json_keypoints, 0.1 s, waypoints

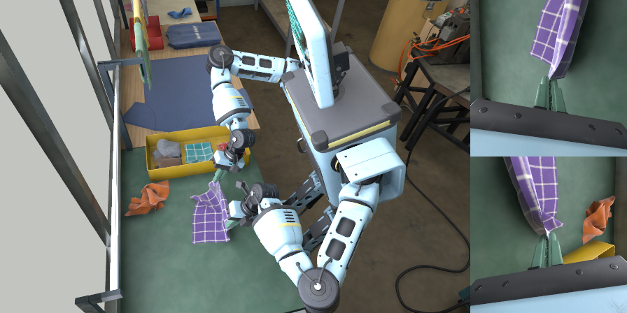R 438 -20 119, 48 13 -87, 87 4 49, 2. L 423 180 118, 48 -8 -87, -87 -4 -48, 2. Base. Camera 522 714 1086, -14 -65 -75, -98 19 2
{"right": {"points": [379.6, -35.6, 222.7, 427.8, -20.6, 113.3, 447.3, -19.8, 124.3]}, "left": {"points": [364.8, 190.1, 222.1, 413.4, 179.8, 112.3, 432.5, 180.7, 122.9]}, "base": [0.0, 0.0, 0.000]}

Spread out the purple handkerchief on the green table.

{"right": {"points": [366.2, -32.5, 212.6, 414.3, -16.9, 103.1, 436.0, -15.9, 115.6]}, "left": {"points": [348.8, 195.0, 208.8, 401.3, 183.7, 100.9, 421.8, 184.7, 113.4]}, "base": [0.1, -0.2, 0.000]}
